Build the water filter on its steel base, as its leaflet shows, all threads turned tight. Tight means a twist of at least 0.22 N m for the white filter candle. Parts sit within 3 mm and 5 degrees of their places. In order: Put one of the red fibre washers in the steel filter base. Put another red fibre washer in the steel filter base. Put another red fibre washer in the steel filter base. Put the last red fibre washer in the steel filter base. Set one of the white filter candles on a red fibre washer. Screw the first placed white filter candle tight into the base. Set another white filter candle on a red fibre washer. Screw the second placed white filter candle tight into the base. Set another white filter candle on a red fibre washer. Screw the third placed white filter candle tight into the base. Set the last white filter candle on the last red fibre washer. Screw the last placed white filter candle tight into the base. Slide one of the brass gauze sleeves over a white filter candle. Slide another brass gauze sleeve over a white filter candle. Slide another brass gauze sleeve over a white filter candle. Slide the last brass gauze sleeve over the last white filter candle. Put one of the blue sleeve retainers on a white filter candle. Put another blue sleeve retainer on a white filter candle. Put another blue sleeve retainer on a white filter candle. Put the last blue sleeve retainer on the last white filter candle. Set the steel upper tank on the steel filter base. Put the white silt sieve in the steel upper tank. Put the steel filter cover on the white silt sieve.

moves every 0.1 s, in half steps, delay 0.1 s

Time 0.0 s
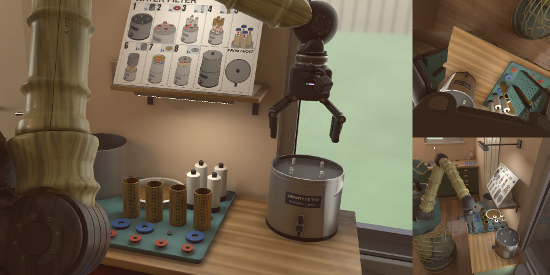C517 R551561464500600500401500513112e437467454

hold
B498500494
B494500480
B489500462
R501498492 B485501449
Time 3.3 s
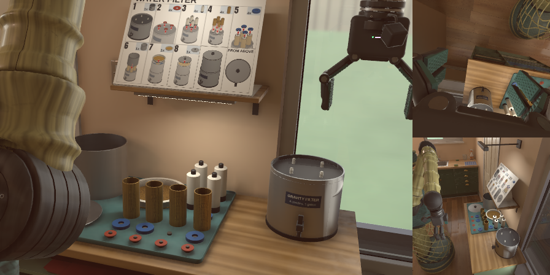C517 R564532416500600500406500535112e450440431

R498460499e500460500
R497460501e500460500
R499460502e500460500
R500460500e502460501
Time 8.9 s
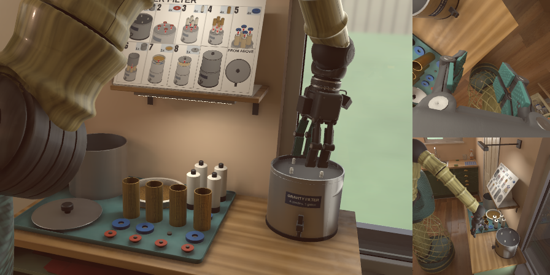C517 R558577476487599496530500404060e512434414

R493522506499484508500
R495510502
R496500500499498502500
hold
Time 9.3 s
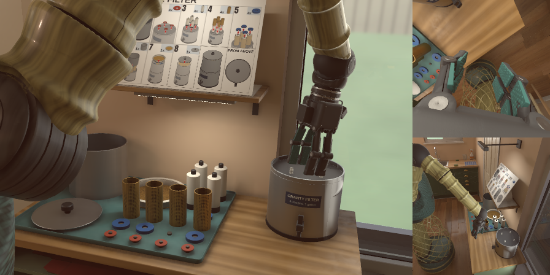C517 R557579477484598494535500406060e515437415

hold
R500500500
Re521504479
R498500499e541510457
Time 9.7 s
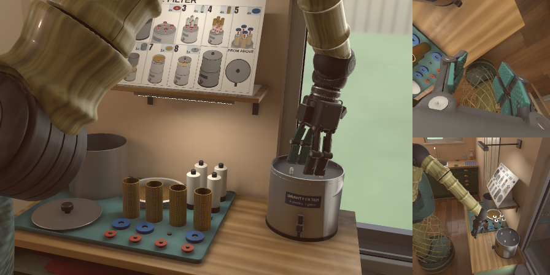C517 R557579477484598494535500406060e517437413

Re549514450
Re548518452
Re548520452
Re548524452
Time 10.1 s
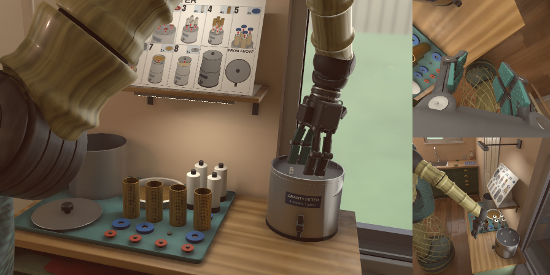C517 R557580477484598494535500406060e527441402

Re548528452
Re548532452
Re548534452
Re548538452
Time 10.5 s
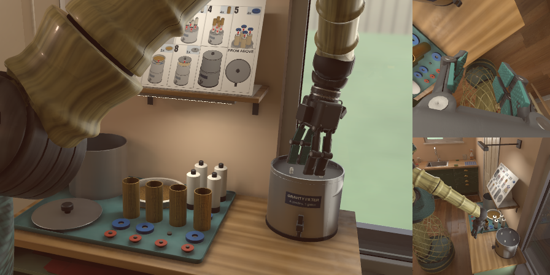C517 R557580477484599494535500406060e538448391

Re547542453
Re547544453
Re547548455
Re546552457
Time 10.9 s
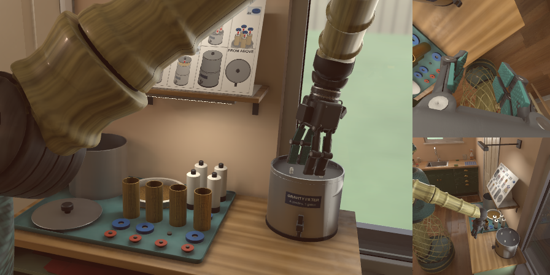C517 R557579477484599494535500406060e548457381

Re545556459
Re542560460
R499500497e541562464
Re538564465
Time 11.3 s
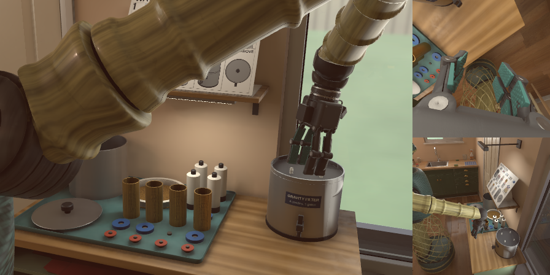C517 R557579477484599494535500406060e558470373

Re536566468
Re535568472
Re531566475
Re527566479
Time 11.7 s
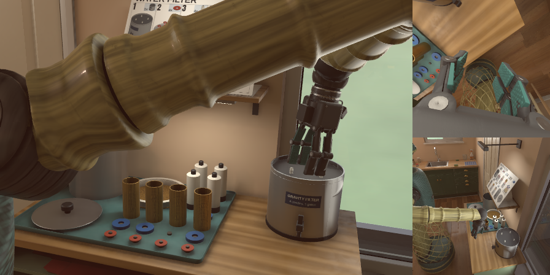C517 R557580477484599494535500406060e565485366

Re523564482
R500498500e521560483
Re517552488
hold
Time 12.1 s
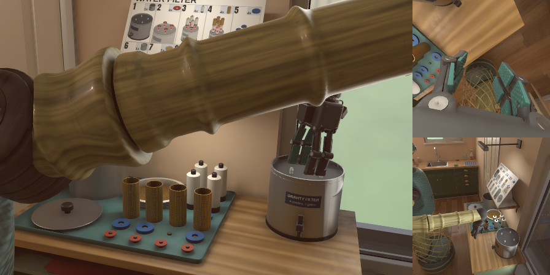C517 R557579477484599494535500406060e569497362

hold
hold
R486506502500498500500
R471516507500494500500
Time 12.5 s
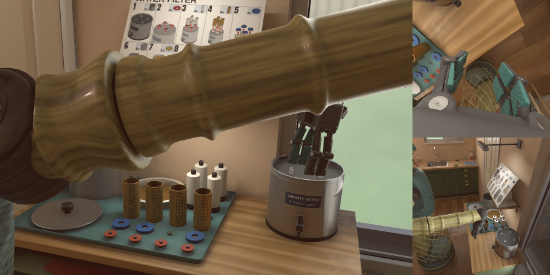C517 R555581477484599494536500407060e570498363

R450532514501488498500e498496528
R431544521502482496500e498494543
R421552524502476496500e495490555
R421556524502474496500e494490561
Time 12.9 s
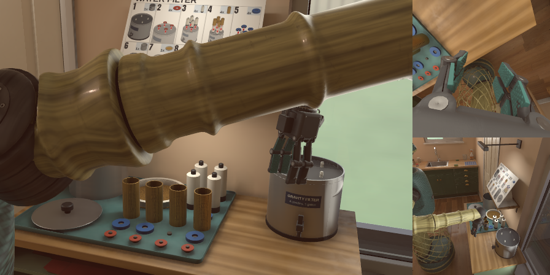C517 R543589481487599492548500412060e569496372

R419558523503472497500
R419558523503468499496
R422556522503466497500
R424554523506466496494e487500569
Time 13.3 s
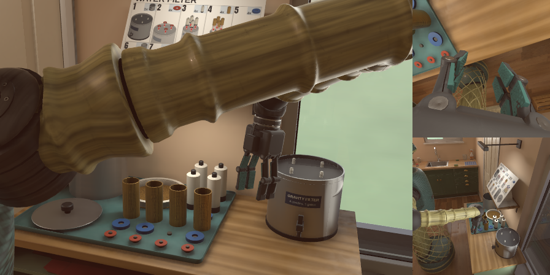C517 R526602486491599491567499426056e566494388

R427552522506468496500e487506567
R430552519506468496500
R431552521508466497500
R429552521508466497500
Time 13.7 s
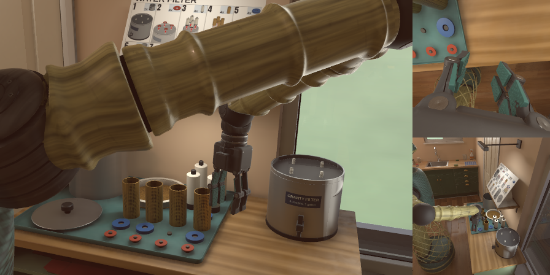C517 R510614491496600493583499445053e563494404

R428556522508468497500e478514573
R430560523508468497500e473522578
R435566521508470497500e472526577
R445566519507476499500e477530566
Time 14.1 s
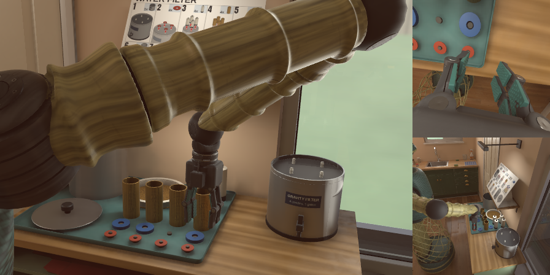C517 R494630496500600498595499469053e557498422

R464554512504486500500
R484536506504494500500
R496518500
hold
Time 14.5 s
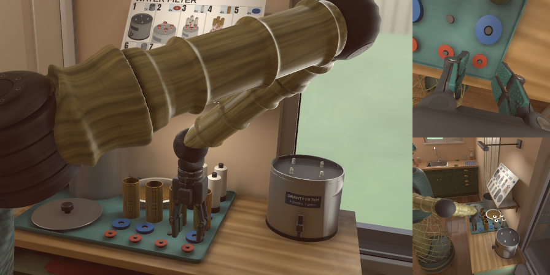C517 R491637497500600500596500473053e554502429

hold
hold
hold
R497508501
R495516502
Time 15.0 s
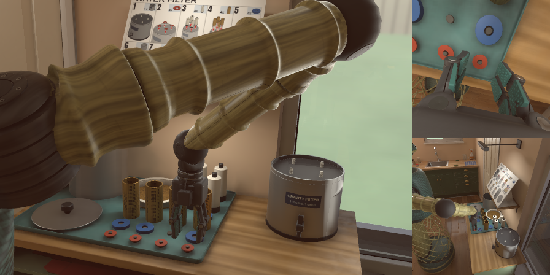C517 R490637497500600501596500473053e554503430

R495528502
R497536503e497524516
R497532501
R500522500
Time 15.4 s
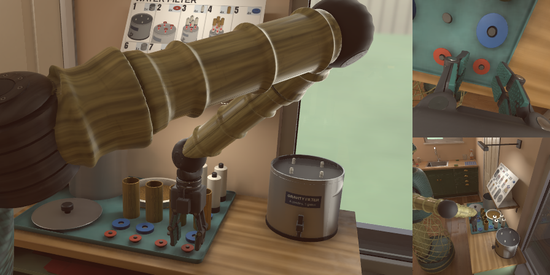C517 R490645498500600500596500473053e553507433

R498510499
R498502499
hold
R500500500500500500490
hold
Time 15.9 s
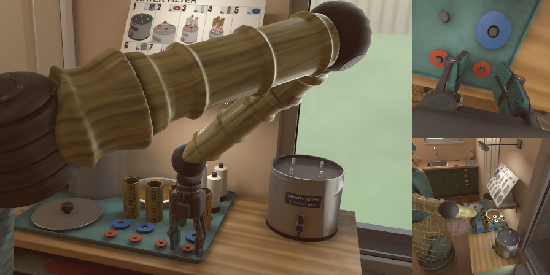C517 R490646497500600500596500473053e553507434

hold
hold
hold
R500500500
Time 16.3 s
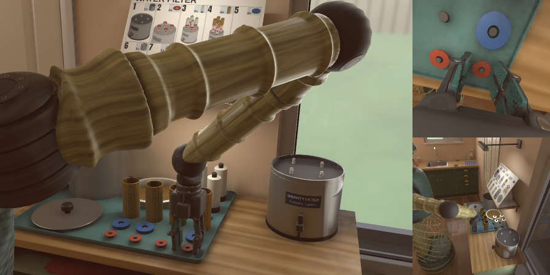C517 R490646498500600500596500473043e553507434

R500500500500500500481
hold
hold
hold
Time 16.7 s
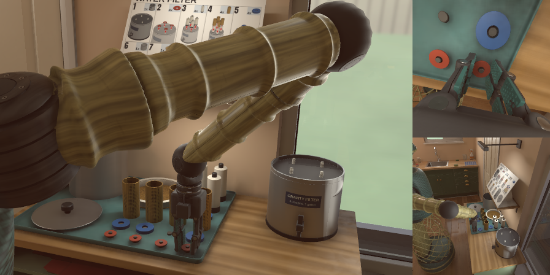C517 R490646498500600500596500473029e553508434

hold
R498500499498500499494
hold
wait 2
R500484500
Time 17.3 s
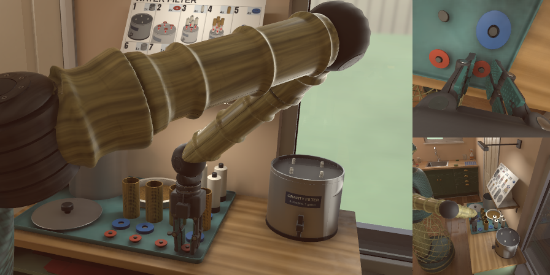C517 R490646497500600500596499473029e552507434

R504466502
R519446506500506500500e513474466
R536432512500512500500e520470452
R555426518499518502500e519470447
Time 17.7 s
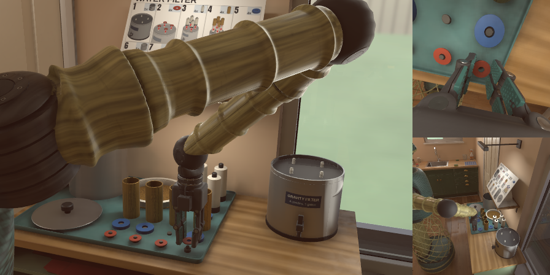C517 R493637498501600500595499470029e555502427

R570430525499524502500e520474446
R575436528500528500500e519480449
R577440528501530498500e515482456
R579438529499532497500e510482463
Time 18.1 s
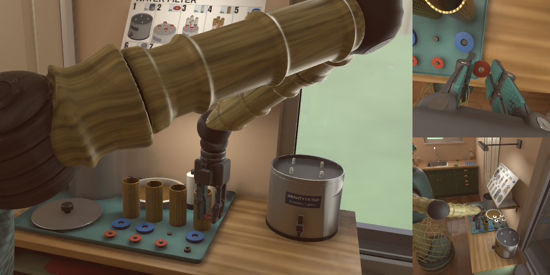C517 R510620505500600501587501450029e559497416

R580438527498532499500
R577438528500532500500
R576440530500534500500
R577446535498536499500
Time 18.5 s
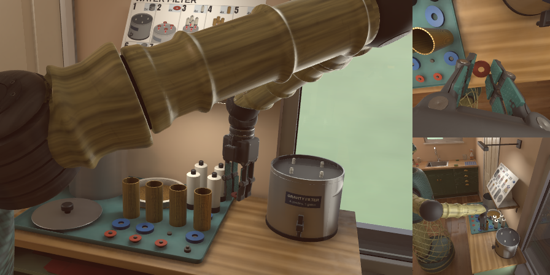C517 R528607511499600500571501430029e560493409

R578452542499536497500e497492501
R579462549499534497500e497502512
R582472552501534498500
R584478558501534498500
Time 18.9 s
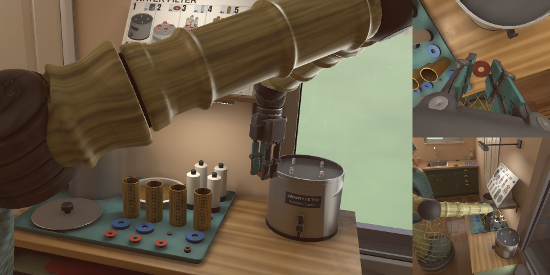C517 R544598520500600499553500415029e559493411

R583482559501534498500
R582486561501532498500
R581488563501530498500e483522552
R581492563501528498500e481530557
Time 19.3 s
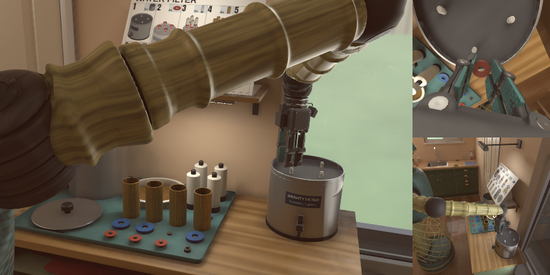C517 R562595533499600499529500404029e556496422

R581496563501526498500e476532562
R579498562502524496500e473536565
R573500557502522496500e470540566
R552506541501516498500e477540551
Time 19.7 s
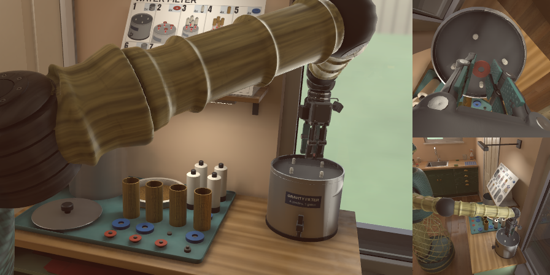C517 R582594548499600499508499400029e550505436

R532510526501508498500
R515508511
hold
R496498500501500498500
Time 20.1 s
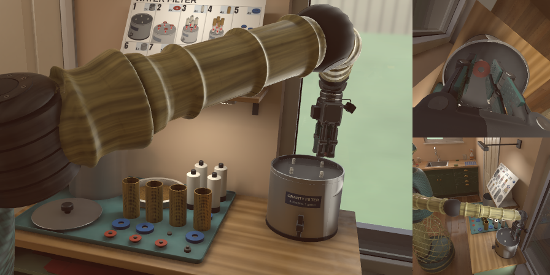C517 R587595551499600500504500400029e548509441

hold
R497500501
R495506506
R490514513
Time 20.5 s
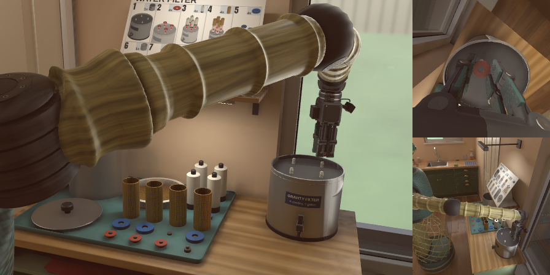C517 R586596552500600500504500400029e548509442

R490520513
R493522506
R497512501
R498502499
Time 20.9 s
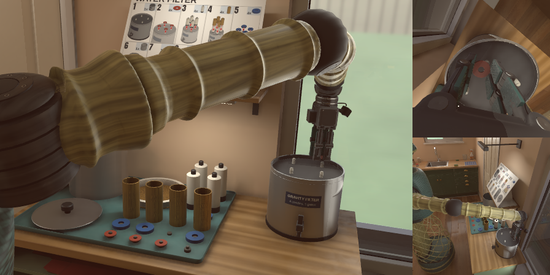C517 R585600554500600500504500400029e547511444

hold
hold
hold
hold
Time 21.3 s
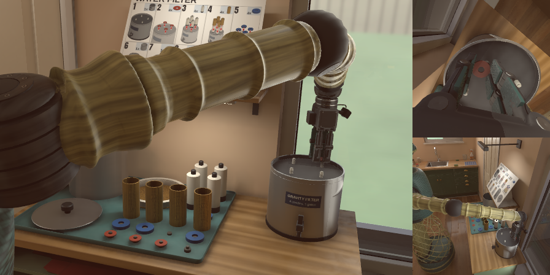C517 R585600554500600500504500400029e547511444

hold
R497496501
hold
hold
hold
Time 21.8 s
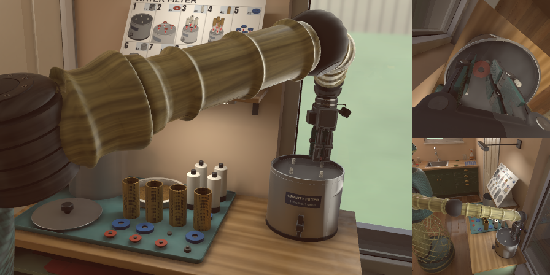C517 R585600554500600500504500400029e547511444

hold
R500502500
R501506498
R500508500
R498508499
R498508499
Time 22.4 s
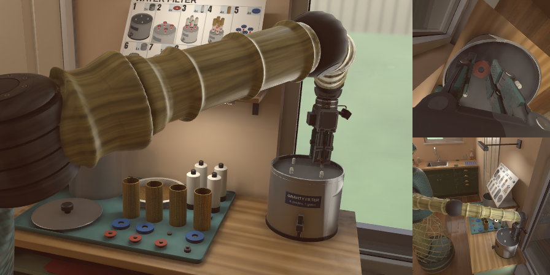C517 R585601554500600500504500400029e547512444

R498514499
R498500499
R498498499
hold
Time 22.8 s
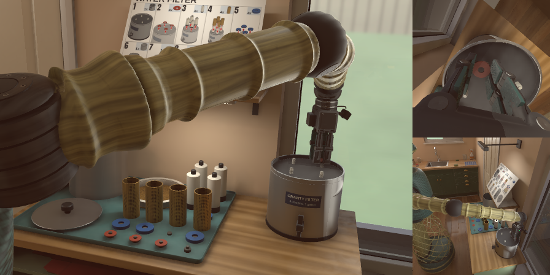C517 R585601554500600500504500400029e547512444

hold
hold
hold
hold
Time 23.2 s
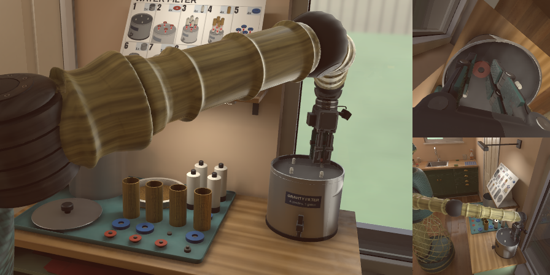C517 R585601554500600500504500400029e547512444

R498500499
R498504499
R498508499
R498512499
R500500500
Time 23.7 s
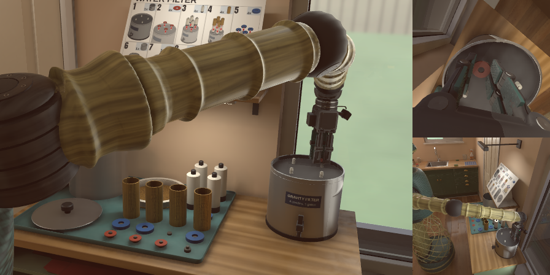C517 R585601554500600500504500400029e547512444

hold
hold
R498500499
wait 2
R498496499
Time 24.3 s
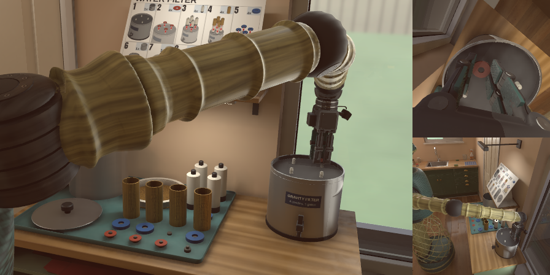C517 R585601554500600500504500400029e547512444

R498490499
hold
hold
hold
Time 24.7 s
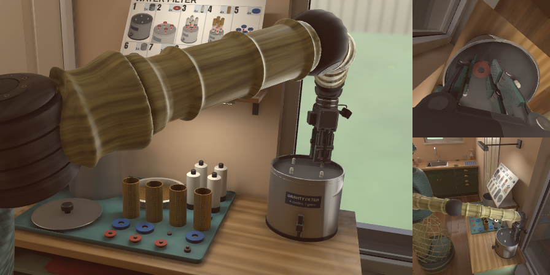C517 R585600554500600500504500400029e547511444

hold
R497500501
R497502501
R497506501
R499508502
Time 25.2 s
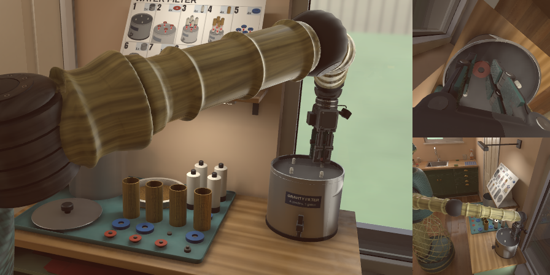C517 R585601554500600500504500400029e546512444

R500508500
R498510499
R498514499
R500500500
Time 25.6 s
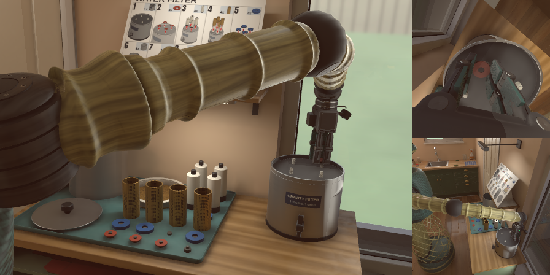C517 R585601554500600500504500400029e546512444

hold
hold
hold
hold
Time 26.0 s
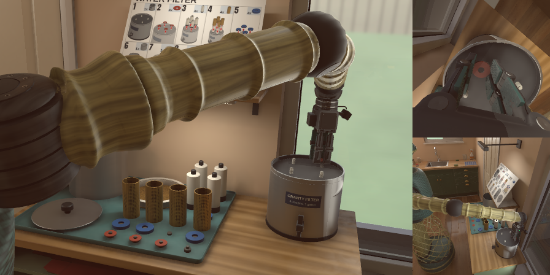C517 R585601554500600500504500400029e546512444

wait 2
R498504499
R498508499
R498512499
R500500500
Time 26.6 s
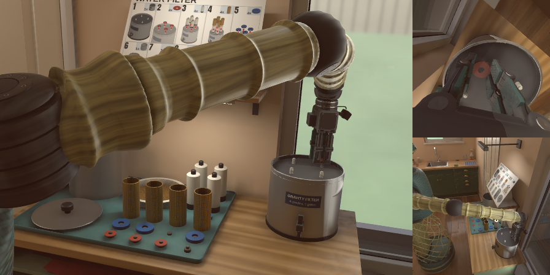C517 R585601554500600500504500400029e546512444

hold
hold
hold
hold
hold
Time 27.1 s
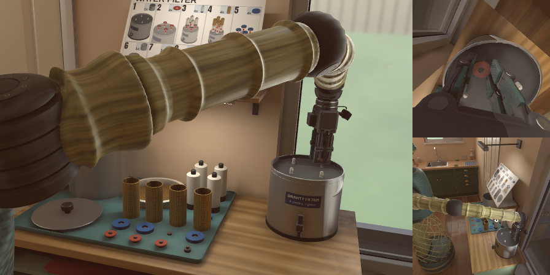C517 R585601554500600500504500400029e546512444

R497496501
R497490501
hold
hold
hold
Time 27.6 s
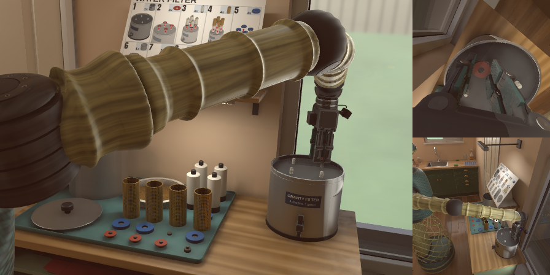C517 R585600554500600500504500400029e546511444

hold
R498500499
R498502499
R498506499
R498508499
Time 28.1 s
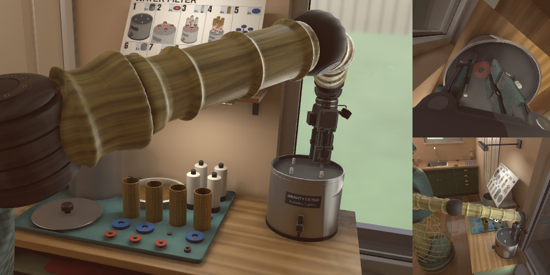C517 R585601554500600500504500400029e546512444

R498508499
R498498499
hold
R500500500
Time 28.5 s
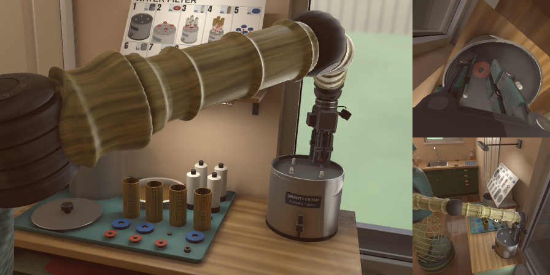C517 R585601554500600500504500400029e546511444

hold
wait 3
R500502500
R500506500
R500510500
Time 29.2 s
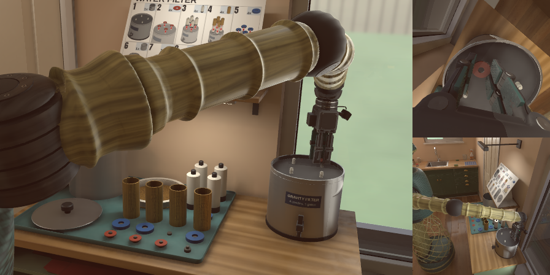C517 R585601554500600500504500400029e546512445

R500514500
R500500500
hold
hold
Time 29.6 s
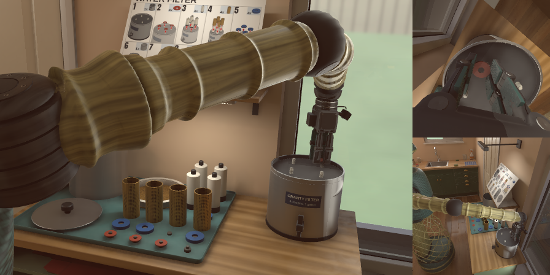C517 R585601554500600500504500400029e546512445

hold
hold
hold
R498496499
R498492499
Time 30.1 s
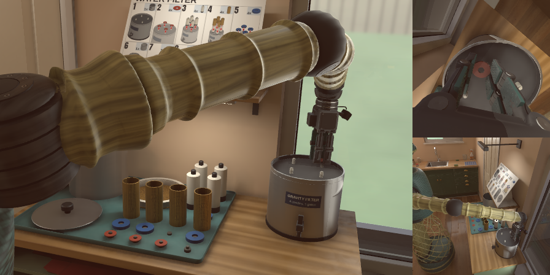C517 R585601554500600500504500400029e546511444

R497492501
R497494501
hold
hold
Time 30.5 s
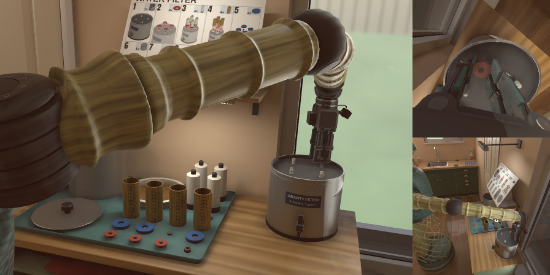C517 R585600554500600500504500400029e546511444

R502498495
R507498490
R507498490
R504498491
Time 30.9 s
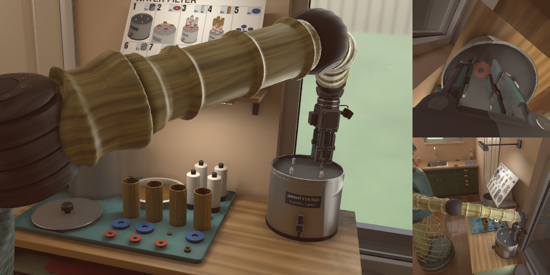C517 R586600552500600500504500400029e547510443

hold
hold
hold
hold
R498502499
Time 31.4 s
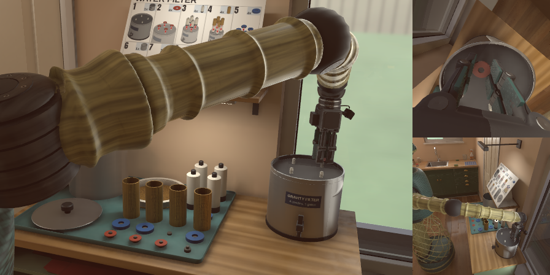C517 R587600552500600500504500400029e547510442

R499504497
R499506497
R496508498
R496510500
